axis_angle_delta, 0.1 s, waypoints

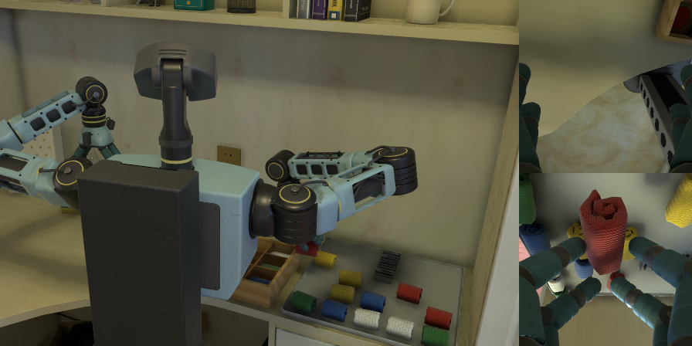R 381 -236 142, -2 -43 -90, 100 -7 1, 32, tips 19 -22 131, 19 26 131, -19 11 128, -19 -12 128. L 311 341 289, 0 0 -100, 0 -100 0, 112, tips 19 66 131, 19 -66 131, -19 -66 131, -19 66 131. Base. Camera -824 -389 808, 90 23 -37, 26 -97 3

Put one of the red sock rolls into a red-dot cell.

right position: -0.1 7.3 0.0; rotation: 0.24 0.09 -0.97 1.8; gripper: 1.7; thumb: 0.0 0.4 -0.1; index: 0.0 -0.6 -0.1; middle: 0.0 0.5 0.1; ring: 0.0 -0.5 0.1
left position: 0.0 0.0 0.0; rotation: -0.78 -0.63 0.02 0.1
base: 0.0 0.0 0.0
